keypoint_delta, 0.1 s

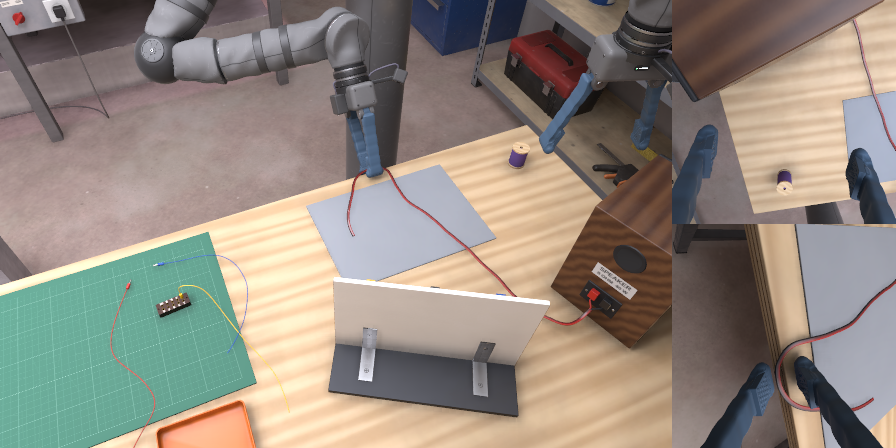R 56 704 724, 21 82 -53, 31 -57 -76, 22. L 376 517 584, 0 100 0, -100 0 -4, 124. Camera 710, -1 77 64, 100 2 0

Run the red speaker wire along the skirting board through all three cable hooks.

R498503504505494488504490491 L500500500500500500500500500
